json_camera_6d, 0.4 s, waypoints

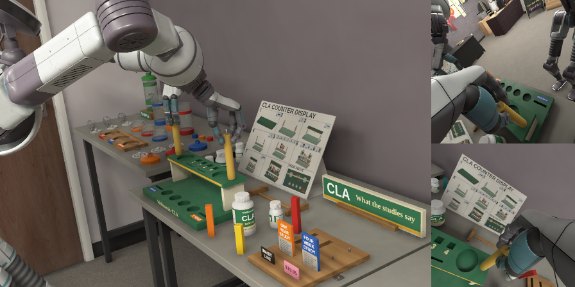R 36 -17 1674, 10 95 30, 88 -22 41, 14, tips 21 40 153, 34 75 155, 8 73 154. L -154 -90 1982, 11 95 29, 1 -29 96, 14, tips 21 -39 152, 34 -74 154, 8 -73 154. Base. Camera 744, -10 -95 -29
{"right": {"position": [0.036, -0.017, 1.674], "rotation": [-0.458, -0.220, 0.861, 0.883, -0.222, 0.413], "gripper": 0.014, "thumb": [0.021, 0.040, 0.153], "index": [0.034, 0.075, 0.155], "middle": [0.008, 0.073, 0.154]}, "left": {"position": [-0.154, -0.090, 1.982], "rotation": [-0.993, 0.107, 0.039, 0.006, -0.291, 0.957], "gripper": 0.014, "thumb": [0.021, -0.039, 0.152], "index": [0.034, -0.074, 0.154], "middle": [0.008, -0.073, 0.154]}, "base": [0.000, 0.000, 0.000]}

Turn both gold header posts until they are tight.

{"right": {"position": [0.038, -0.018, 1.676], "rotation": [0.345, -0.316, 0.884, 0.932, 0.008, -0.361], "gripper": 0.000, "thumb": [0.024, 0.066, 0.143], "index": [0.031, 0.062, 0.150], "middle": [0.008, 0.062, 0.149]}, "left": {"position": [-0.153, -0.090, 1.982], "rotation": [-0.662, -0.154, 0.734, 0.743, -0.270, 0.613], "gripper": 0.000, "thumb": [0.023, -0.065, 0.143], "index": [0.031, -0.058, 0.149], "middle": [0.008, -0.062, 0.149]}, "base": [0.000, 0.000, 0.000]}
